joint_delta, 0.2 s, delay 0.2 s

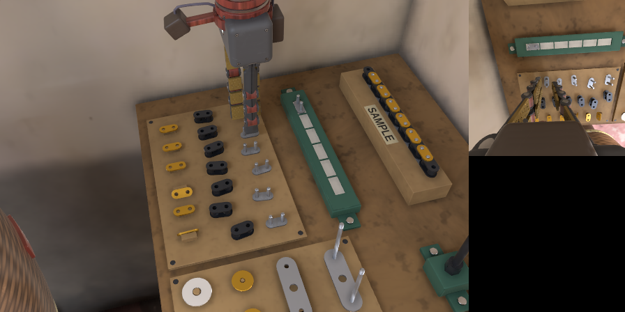R joints 3 27 31 100 0 22 24, 542 -30 811, 0 0 -100, -45 -89 0, 23. Torso joints 246. Base. Camera 249 -407 1281, 37 53 -76, 78 -62 -6

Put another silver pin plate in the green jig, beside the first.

R503514506492512487481500
